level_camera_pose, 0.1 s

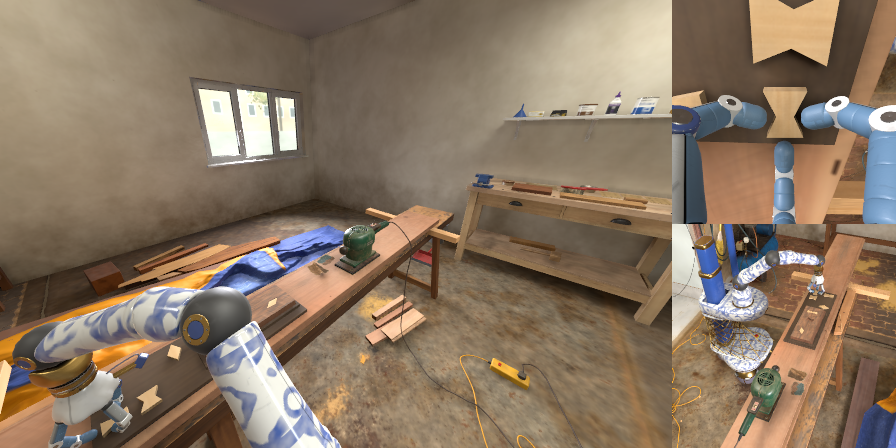R -495 597 277, 1 100 0, 34 0 -94, 33, tips 0 -24 132, 21 12 133, -21 12 133. Base. Head -49 23. Camera 684, 0 39 92, 100 0 0
R376649319501600500534500406033t500500500i500500500m500500500 B500500500 E500500

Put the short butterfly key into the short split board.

R376649319501600500534500406028t500504500i498498500m503498500
